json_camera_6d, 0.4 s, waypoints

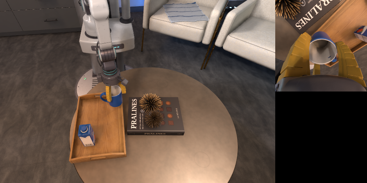R -122 12 884, 3 70 71, -36 67 -65, 76. Camera 1258, -1 -66 -75
{"arm": {"position": [-0.122, 0.012, 0.884], "rotation": [0.933, 0.238, -0.270, -0.359, 0.669, -0.650], "gripper": 0.076}}

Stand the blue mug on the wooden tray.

{"arm": {"position": [-0.196, 0.068, 0.884], "rotation": [0.834, 0.380, -0.401, -0.552, 0.591, -0.588], "gripper": 0.058}}
